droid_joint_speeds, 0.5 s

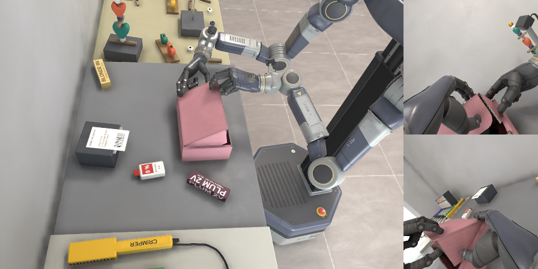R joints 30 26 -16 73 85 -79 -1, 538 -120 94, -18 95 -26, 98 19 4, 85, tips 14 20 124, 22 118 119, 5 123 121, -10 40 66, -22 39 59. L joints 14 35 -84 105 -41 -70 70, 503 -72 141, 71 -15 -69, -67 15 -73, 31, tips 16 -19 123, 23 -66 125, 6 -65 124, -9 -41 59, -21 -40 54. Torso joints 529. Base. Camera 788 624 888, -21 -56 -80, -97 22 10

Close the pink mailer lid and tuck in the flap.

[0.00, 0.00, 0.00, 0.00, 0.00, 0.00, 0.00, 0.15, 0.000, 0.000, 0.000, 0.000, 0.000, 0.000, -0.006, 0.001, 0.001, 0.000, 0.000, 0.000, 0.000, 0.000, 0.000, -0.06, 0.00, 0.09, 0.02, 0.31, -0.16, -0.14, 0.49, -0.001, 0.013, 0.002, 0.000, -0.018, 0.000, 0.000, -0.019, 0.002, -0.002, 0.000, 0.008, -0.001, 0.002, 0.008, 0.000, 0.000, 0.000, 0.000]
